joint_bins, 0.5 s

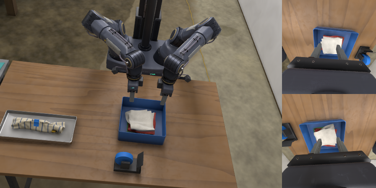R joints 2 48 44 68 -46 87 -48, 547 -67 187, 1 4 -100, -100 0 -1, 50. L joints -4 43 29 69 -35 82 -55, 546 83 187, 1 -5 -100, 100 0 1, 50. Torso joints 415. Base. Camera 1533 -121 1248, -68 7 -73, -3 99 12

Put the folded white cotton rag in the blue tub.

157 76 140 195 151 115 136 165 145 74 134 195 143 115 134 165 128 128 128 128
